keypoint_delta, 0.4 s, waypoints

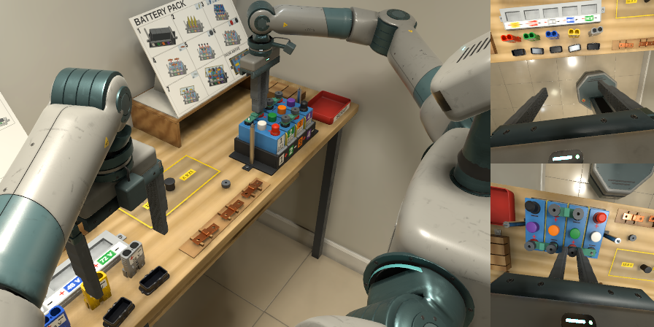R 44 669 1124, 1 100 0, -59 0 -81, 24. L -169 511 431, 0 100 0, 53 0 85, 128. Base. Camera 803, 0 62 79, 100 0 0

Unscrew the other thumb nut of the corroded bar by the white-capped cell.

R501500501464500481532500515 L500500500 B500500500
